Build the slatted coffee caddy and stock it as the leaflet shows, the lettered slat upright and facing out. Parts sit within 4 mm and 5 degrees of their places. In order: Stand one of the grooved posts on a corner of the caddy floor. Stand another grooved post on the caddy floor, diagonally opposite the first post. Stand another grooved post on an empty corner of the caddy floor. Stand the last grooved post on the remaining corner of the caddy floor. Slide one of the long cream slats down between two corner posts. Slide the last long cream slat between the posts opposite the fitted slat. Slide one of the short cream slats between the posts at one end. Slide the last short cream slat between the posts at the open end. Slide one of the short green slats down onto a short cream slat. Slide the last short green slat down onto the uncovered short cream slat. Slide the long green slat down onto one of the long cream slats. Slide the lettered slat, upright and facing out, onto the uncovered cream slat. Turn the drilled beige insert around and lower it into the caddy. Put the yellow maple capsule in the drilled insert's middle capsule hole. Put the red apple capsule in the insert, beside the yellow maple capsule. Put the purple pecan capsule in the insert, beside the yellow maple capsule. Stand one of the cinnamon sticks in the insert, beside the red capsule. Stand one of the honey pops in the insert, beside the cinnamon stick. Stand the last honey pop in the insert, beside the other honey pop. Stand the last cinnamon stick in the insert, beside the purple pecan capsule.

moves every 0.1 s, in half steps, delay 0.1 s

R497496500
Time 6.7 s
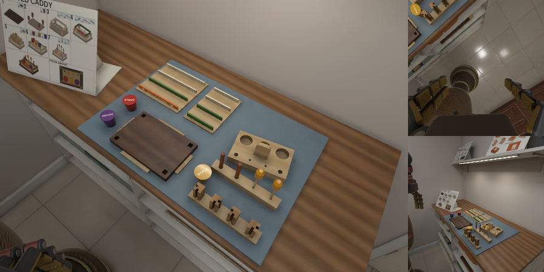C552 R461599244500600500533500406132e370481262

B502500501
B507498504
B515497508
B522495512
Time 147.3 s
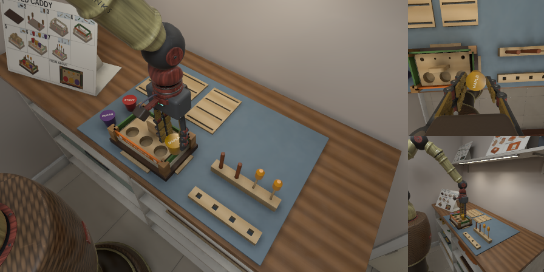C552 R482640350501600499581499441048e426493306

R411498547
R434500534
R458506519
R480518507
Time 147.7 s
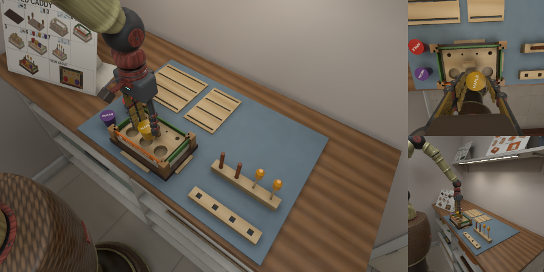C552 R463640361501600499581499441048e417492309

R494528500
R499526499
R499516499
R497508497
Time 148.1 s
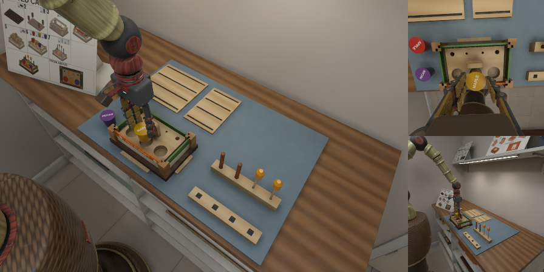C552 R461645362499600499581500441048e419494312

hold
hold
hold
R500498497
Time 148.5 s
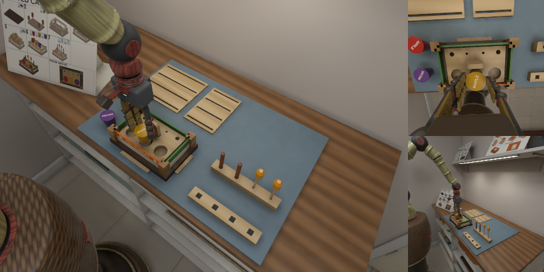C552 R461647362500600500581500441048e419494312

hold
R500498497
hold
hold
R499504496
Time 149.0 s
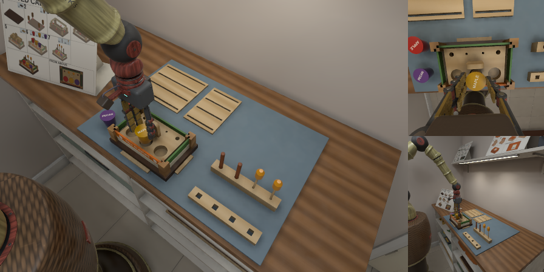C552 R461647362500600499581500441048e420495313

R500512497
R500518497
R500520497
R500518497
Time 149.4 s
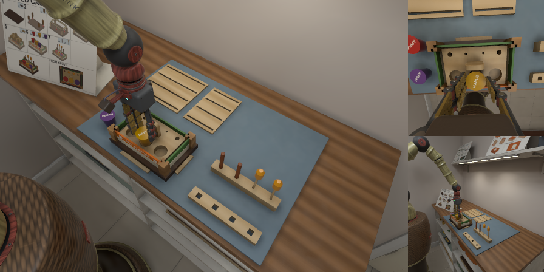C552 R461650362499600499581500441048e421496314

R499514499
R499508499
R499504499
R500500497
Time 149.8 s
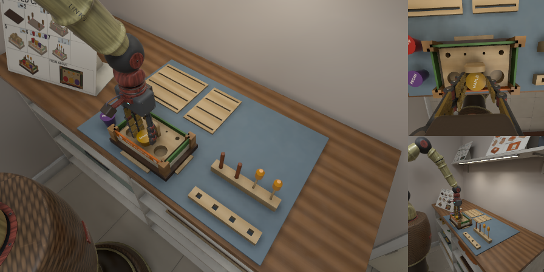C552 R461654362500600499581500441048e423498316

hold
hold
R499500496500500500511
hold
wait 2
